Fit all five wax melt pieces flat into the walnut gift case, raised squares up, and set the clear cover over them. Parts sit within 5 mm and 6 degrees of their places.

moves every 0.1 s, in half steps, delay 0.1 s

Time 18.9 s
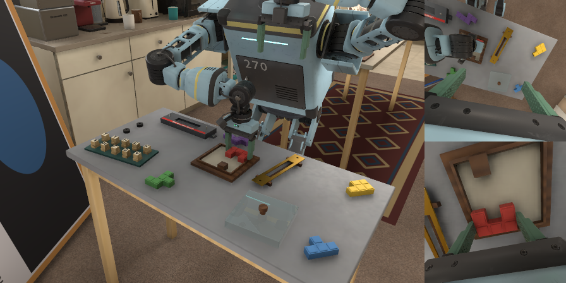C529 R523650500499600500421500561077e456586538 L546561480500600500584500446110e615530458

R500500500500500500507
hold
hold
hold
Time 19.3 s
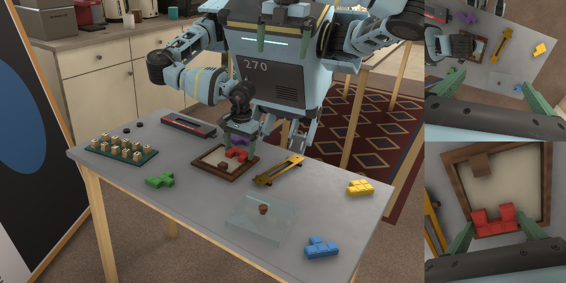C529 R523650500499600500421500561084e456586538 L546561480500600500584500446110e615530458

hold
R500484500
R501466504500506500500
R501452515500526500500
R503452528501548498495
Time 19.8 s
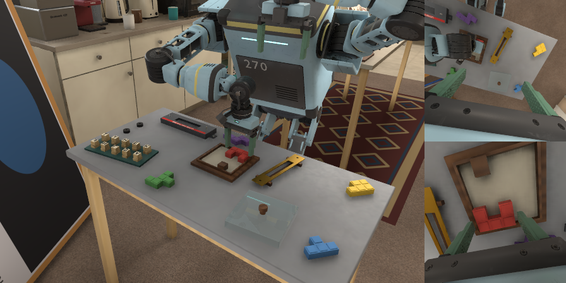C529 R523644502500600500426500567084e455584538 L546561480500600500584500446110e615530458

R504468539501568498500
R504488546500580500495e490510511
R505500548500584500500e492516512
R505502548500584500495
